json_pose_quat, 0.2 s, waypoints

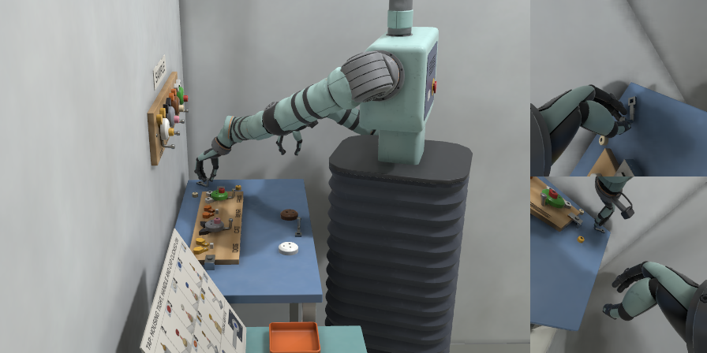R 362 -198 935, 0 0 -100, 100 0 0, 31, tips 12 17 104, 20 61 105, 5 61 105. L 586 -34 875, 0 1 -100, -100 -8 0, 9, tips 13 -29 104, 20 -51 105, 5 -50 105. Base. Camera -243 1709 1639, 32 -87 -37, -94 -34 -1
{"right": {"position": [0.362, -0.198, 0.935], "rotation": [0.000, -0.706, -0.709, -0.001], "gripper": 0.031, "thumb": [0.012, 0.017, 0.104], "index": [0.020, 0.061, 0.105], "middle": [0.005, 0.061, 0.105]}, "left": {"position": [0.586, -0.034, 0.875], "rotation": [0.004, -0.735, 0.678, 0.002], "gripper": 0.009, "thumb": [0.013, -0.029, 0.104], "index": [0.020, -0.051, 0.105], "middle": [0.005, -0.050, 0.105]}, "base": [0.000, 0.000, 0.000]}

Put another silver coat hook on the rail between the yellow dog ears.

{"right": {"rotation": [0.000, -0.706, -0.708, -0.001]}, "left": {"position": [0.586, -0.034, 0.874], "gripper": 0.000, "thumb": [0.014, -0.042, 0.100], "index": [0.019, -0.045, 0.104], "middle": [0.004, -0.043, 0.103]}}
